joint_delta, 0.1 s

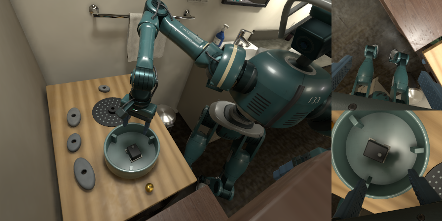R joints 41 111 -51 127 -84 69 22, 296 -436 140, 10 1 -99, 0 -100 0, 69. L joints 118 26 -92 109 -63 91 -97, 357 50 284, 0 0 -100, 0 -100 0, 110. Torso joints 388. Base. Camera 622 -310 640, -68 -7 -73, -32 92 20

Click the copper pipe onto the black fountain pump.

R561586459503582497248500 B500500500
